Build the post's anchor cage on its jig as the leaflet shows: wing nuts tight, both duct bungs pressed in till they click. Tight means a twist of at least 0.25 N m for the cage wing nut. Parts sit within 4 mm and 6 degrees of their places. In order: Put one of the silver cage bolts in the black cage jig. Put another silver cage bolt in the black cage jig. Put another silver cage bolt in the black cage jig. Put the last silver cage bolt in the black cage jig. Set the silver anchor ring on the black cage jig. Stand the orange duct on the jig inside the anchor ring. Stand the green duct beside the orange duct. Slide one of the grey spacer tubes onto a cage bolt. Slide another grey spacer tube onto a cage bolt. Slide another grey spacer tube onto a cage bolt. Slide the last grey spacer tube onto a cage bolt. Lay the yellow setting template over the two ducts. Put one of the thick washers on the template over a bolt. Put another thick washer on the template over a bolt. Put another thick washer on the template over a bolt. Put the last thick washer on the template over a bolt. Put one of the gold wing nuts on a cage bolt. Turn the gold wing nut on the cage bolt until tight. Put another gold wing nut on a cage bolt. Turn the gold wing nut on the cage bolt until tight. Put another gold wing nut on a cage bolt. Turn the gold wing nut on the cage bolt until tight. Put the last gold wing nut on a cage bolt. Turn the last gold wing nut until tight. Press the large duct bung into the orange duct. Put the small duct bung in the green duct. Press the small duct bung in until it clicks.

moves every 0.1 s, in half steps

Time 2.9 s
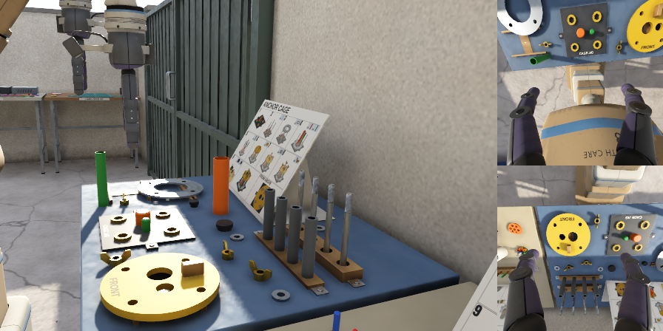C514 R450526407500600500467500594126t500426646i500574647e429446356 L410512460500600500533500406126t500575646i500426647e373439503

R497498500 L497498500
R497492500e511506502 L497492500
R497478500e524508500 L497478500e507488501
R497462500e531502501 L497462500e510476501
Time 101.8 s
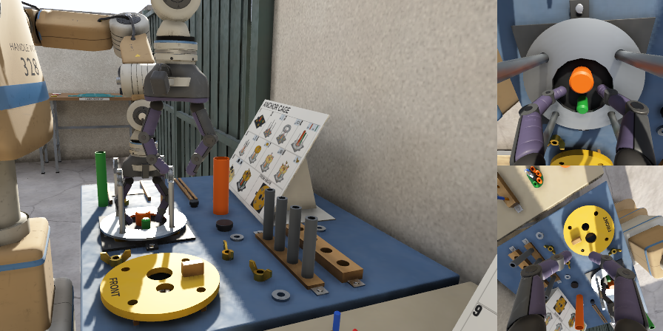C514 R471537396500600500401500512026t500478646i500521646e462445347 L438585463496600498592504539049t500535646i500469646e422484505

hold
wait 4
L497498503
hold
hold
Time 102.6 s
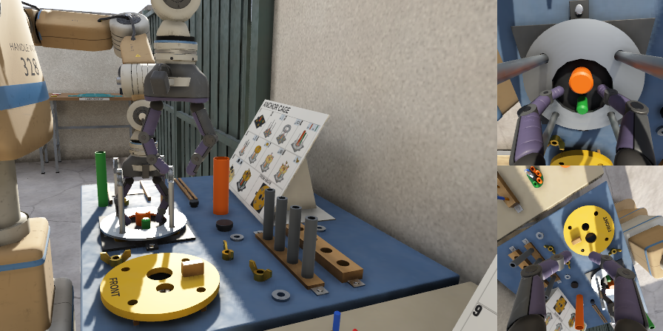C514 R471537396500600500401500512026t500478646i500521646e462445347 L439585463496600498592504539052t500535646i500466647e422484505

L499494501i500499500
L499474501
L499452501
L506438508499494499500
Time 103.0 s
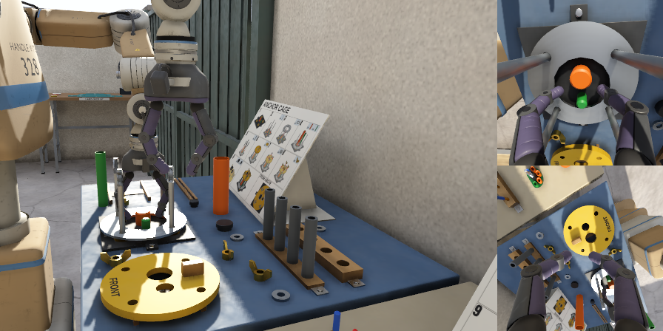C514 R471537396500600500401500512026t500478646i500521646e462445347 L439581463496600498592504539052t500535646i500466647e422481506

L519432517497488497500
L539426534496478499500
L555422546494470498500
L567422554493462493500
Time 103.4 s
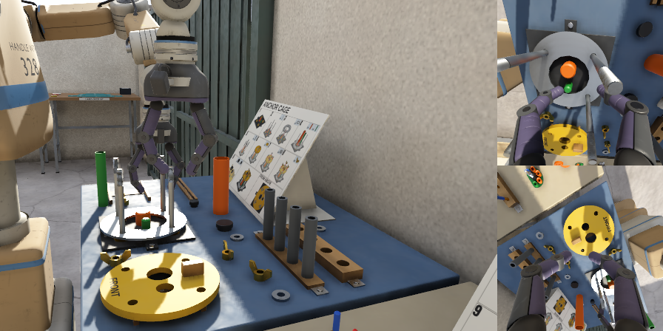C514 R471537396500600500401500512026t500478646i500521646e462445347 L447565470499600495585504552052t500535646i500466647e421471514

L573422559494456492500
L575426561495456490500
L577430560495456490500
L574440558495460490500
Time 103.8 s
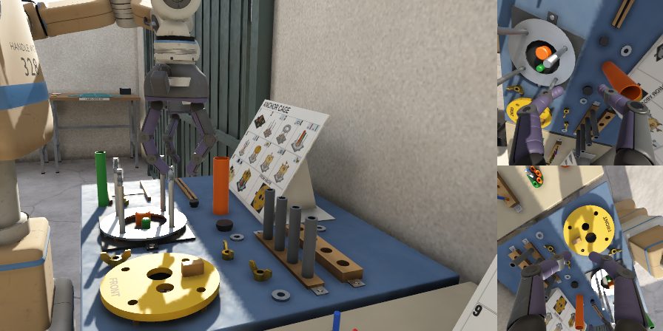C514 R471537396500600500401500512026t500478646i500521646e462445347 L464550482507599491565502576052t500535646i500466647e418464521

L573450559498464490500
L560474550498474493500
L545496537500482494500
L525516523501488496500
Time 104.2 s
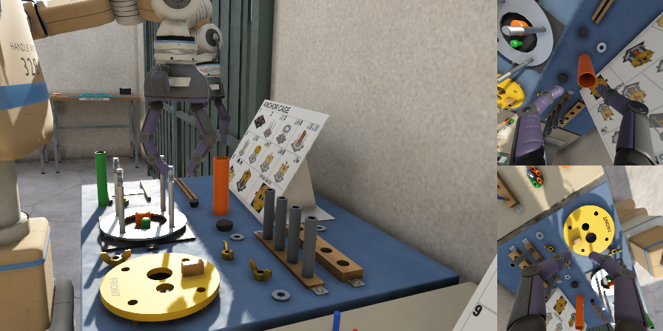C514 R471537396500600500401500512026t500478646i500521646e462445347 L478544493514599492548501588052t500535646i500466647e418463519

L512522511501492496500
L502516504500494497500
L497506503
hold
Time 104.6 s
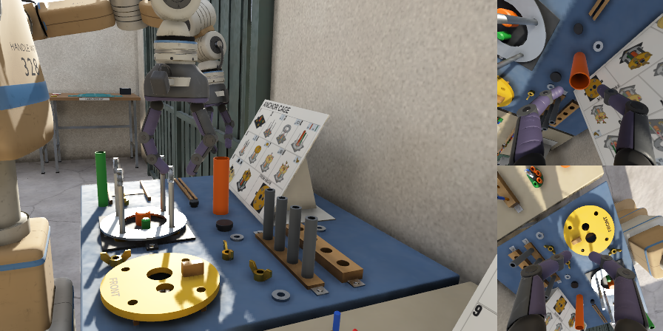C514 R471537396500600500401500512026t500478646i500521646e462445347 L480548494515598492543500590052t500535646i500466647e419466518

hold
hold
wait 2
L493498502
hold
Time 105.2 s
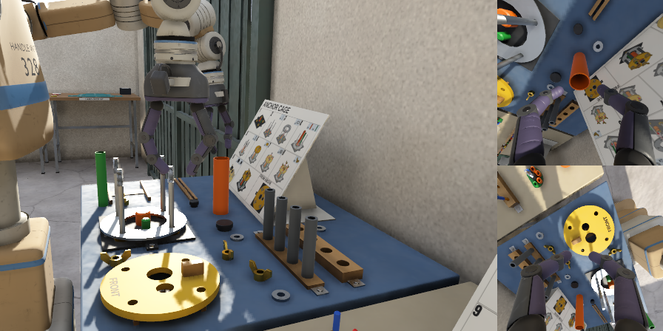C514 R471537396500600500401500512026t500478646i500521646e462445347 L480548494516598492544500590052t500535646i500466647e419466519

hold
hold
L496514499
L497532497
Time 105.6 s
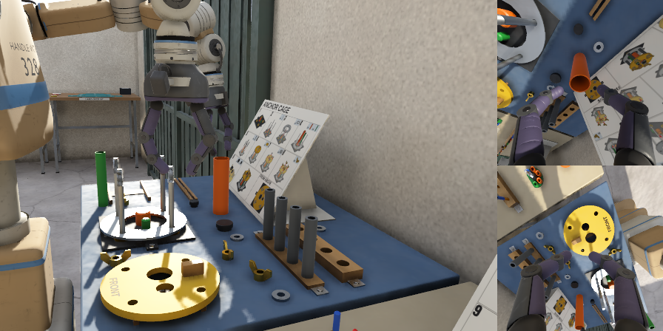C514 R471537396500600500401500512026t500478646i500521646e462445347 L480550494515599492544500590052t500535646i500466647e419467519

L497540500
L496538502
L496528502
L496518499e502506494
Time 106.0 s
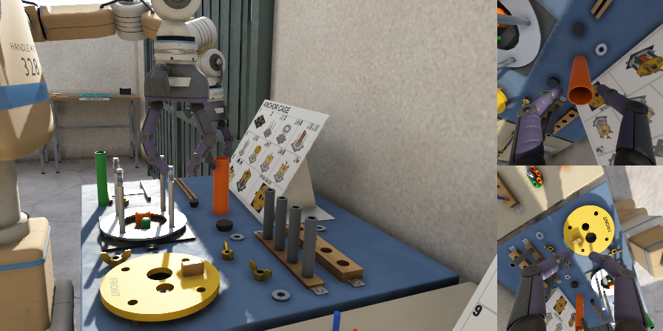C514 R471537396500600500401500512026t500478646i500521646e462445347 L480558494515598492544500590052t500535646i500466647e420472519

L496508502e501500496
L496502502e501502496
Le503508497
hold
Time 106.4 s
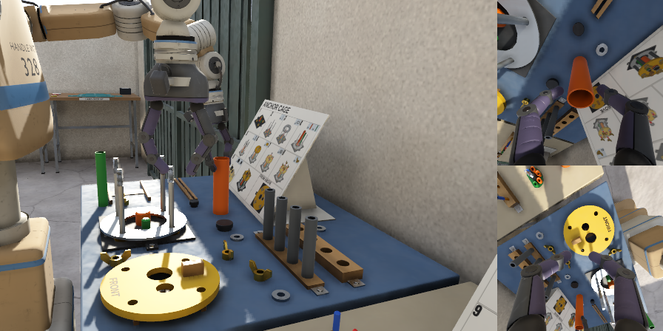C514 R471537396500600500401500512026t500478646i500521646e462445347 L480559494516598492544500590052t500535646i500466647e420472518

hold
hold
Lt500495500i500505500
hold
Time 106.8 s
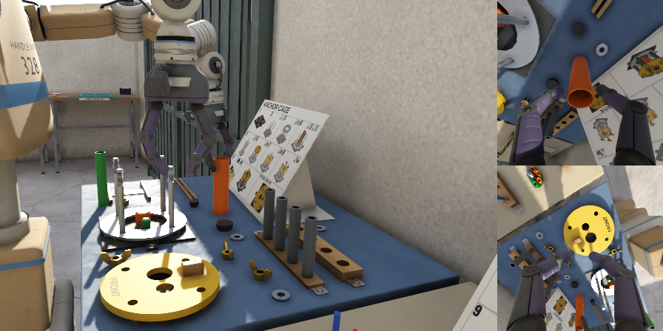C514 R471537396500600500401500512026t500478646i500521646e462445347 L480559494516598492544500590048t500533646i500468647e420473519

Lt500495500i500505500
Lt500495500i500505500
Lt500495500i500505500
Lt500495500i500505500
Lt500499500i500502500
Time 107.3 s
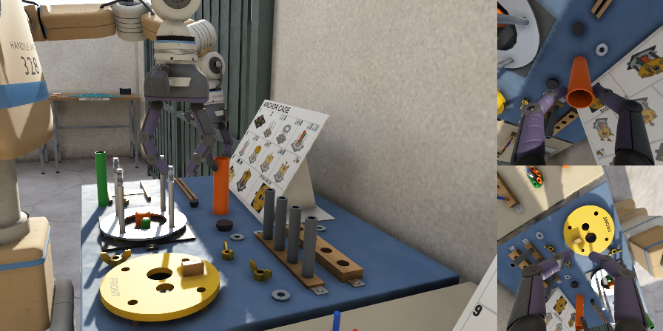C514 R471537396500600500401500512026t500478646i500521646e462445347 L480559494516598492544500590037t500527646i500473647e420473519

Lt500494498i500509497
Lt500488496i500518494
Lt500483494i500525491
L496494499
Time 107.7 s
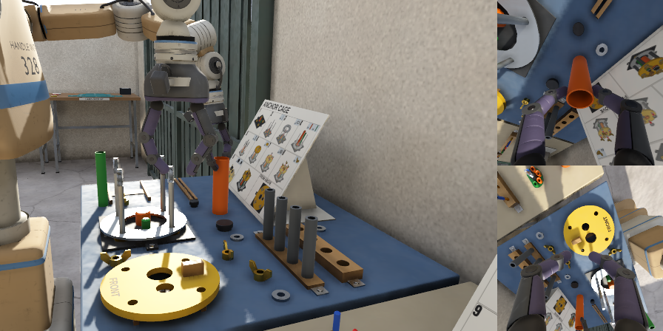C514 R471537396500600500401500512026t500478646i500521646e462445347 L480559494516598492544500590033t500525646i500475646e420473519

L496480499
L494464495500502500500t500484495
L486458480500510500500
L475460459500518500500
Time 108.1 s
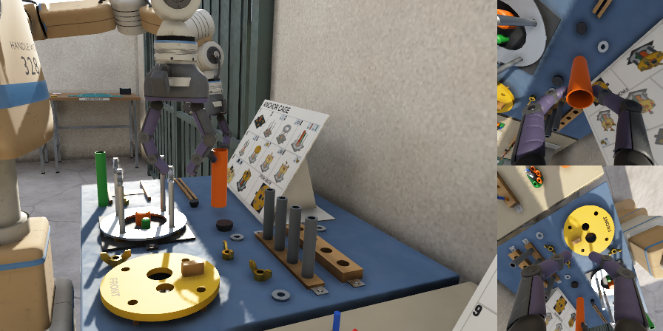C514 R471537396500600500401500512026t500478646i500521646e462445347 L478553490515598492548500588033t500525646i500475646e419469518

L458462439500526500500
L440466426500536500500
L423470427500544500500
L411474435499546501500e488470511
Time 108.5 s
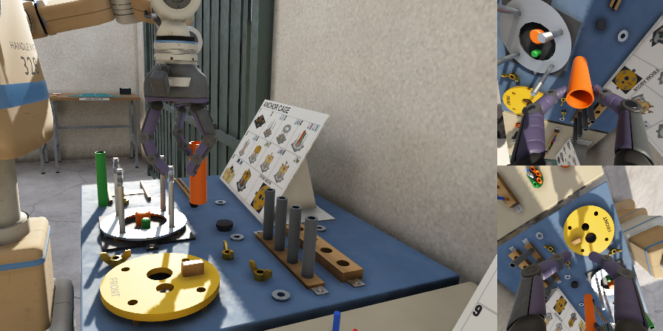C514 R471537395500600500401500512026t500478646i500521646e462445347 L465546475513598488570499571033t500525646i500475646e418463519

L399480448499548501500
L393486464499546501500
L398494479499540501500
L410502493499532501500
